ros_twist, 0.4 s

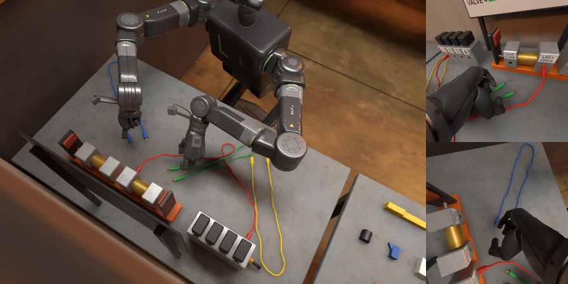R 612 -36 962, 48 33 -81, -41 -74 -54, 15, tips 18 26 106, 17 68 108, 6 43 74, -10 40 66, -21 39 60. L 519 156 926, 34 -25 -91, -60 -80 0, 15, tips 17 -26 107, 17 -68 108, 6 -43 74, -10 -40 66, -22 -39 60. Base. Camera 747 531 1943, -32 -30 -90, -72 69 2

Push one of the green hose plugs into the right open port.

right_twist: {linear: {x: 0.001, y: 0.007, z: 0.000}, angular: {x: -0.01, y: 0.00, z: 0.00}}
right_gripper: {position: 0.015}
right_thumb: {thumb_x: 0.000, thumb_y: 0.000, thumb_z: 0.000}
right_index: {index_x: 0.000, index_y: 0.000, index_z: 0.000}
right_middle: {middle_x: 0.000, middle_y: 0.000, middle_z: 0.000}
right_ring: {ring_x: 0.000, ring_y: 0.000, ring_z: 0.000}
right_little: {little_x: 0.000, little_y: 0.000, little_z: 0.000}
left_twist: {linear: {x: 0.002, y: 0.007, z: -0.001}, angular: {x: -0.02, y: -0.01, z: 0.00}}
left_gripper: {position: 0.015}
left_thumb: {thumb_x: 0.000, thumb_y: 0.000, thumb_z: 0.000}
left_index: {index_x: 0.000, index_y: 0.000, index_z: 0.000}
left_middle: {middle_x: 0.000, middle_y: 0.000, middle_z: 0.000}
left_ring: {ring_x: 0.000, ring_y: 0.000, ring_z: 0.000}
left_little: {little_x: 0.000, little_y: 0.000, little_z: 0.000}
cmd_vel: {linear: {x: 0.000, y: 0.004}, angular: {z: 0.006}}
